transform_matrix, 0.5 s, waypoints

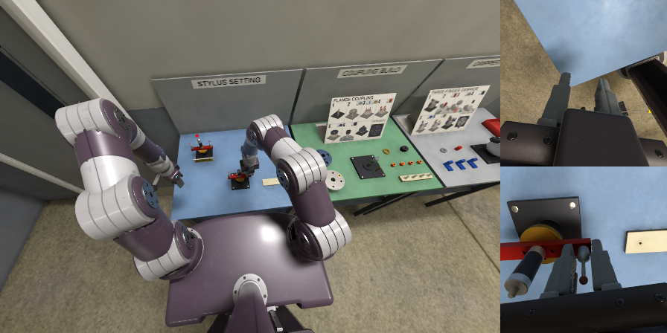R 454 -50 952, 0 0 -100, 14 -99 0, 22. L 372 297 1081, 1 0 -100, -56 -83 0, 34. Base. Camera 10 -6 1794, 50 -5 -86, -11 -99 0
right matrix: 0.990 0.140 -0.004 0.454 0.140 -0.990 -0.004 -0.050 -0.004 0.003 -1.000 0.952; gripper: 0.022
left matrix: 0.826 -0.563 0.007 0.372 -0.564 -0.826 0.001 0.297 0.005 -0.005 -1.000 1.081; gripper: 0.034
base: 0.000 0.000 0.000

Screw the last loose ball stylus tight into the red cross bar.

right matrix: 0.992 0.129 -0.004 0.454 0.129 -0.992 -0.004 -0.051 -0.005 0.003 -1.000 0.953; gripper: 0.000
left matrix: 0.826 -0.563 0.007 0.372 -0.563 -0.826 0.002 0.298 0.005 -0.005 -1.000 1.081
